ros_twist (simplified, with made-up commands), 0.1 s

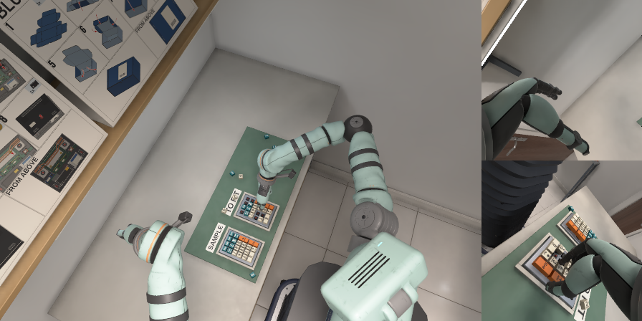R 390 -279 911, -1 -15 -99, 2 99 -15, 22, tips 12 18 105, 12 68 107, 5 37 62. L 569 69 1301, 0 0 -100, -100 0 0, 81, tips 13 10 103, 18 -89 104, 3 -90 105. Base. Camera 262 160 2113, 20 -41 -89, -92 -40 -3

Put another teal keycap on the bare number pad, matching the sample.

right_twist: {linear: {x: 0.195, y: -0.084, z: 0.005}, angular: {x: 0.00, y: 0.06, z: -0.52}}
right_gripper: {position: 0.020}
right_thumb: {thumb_x: 0.000, thumb_y: 0.000, thumb_z: 0.000}
right_index: {index_x: -0.002, index_y: -0.031, index_z: 0.002}
right_middle: {middle_x: 0.000, middle_y: 0.000, middle_z: 0.000}
left_twist: {linear: {x: -0.007, y: 0.005, z: 0.003}, angular: {x: 0.00, y: 0.00, z: 0.00}}
left_gripper: {position: 0.081}
left_thumb: {thumb_x: 0.000, thumb_y: 0.000, thumb_z: 0.000}
left_index: {index_x: 0.000, index_y: 0.000, index_z: 0.000}
left_middle: {middle_x: 0.000, middle_y: 0.000, middle_z: 0.000}
cmd_vel: {linear: {x: 0.000, y: 0.000}, angular: {z: 0.00}}
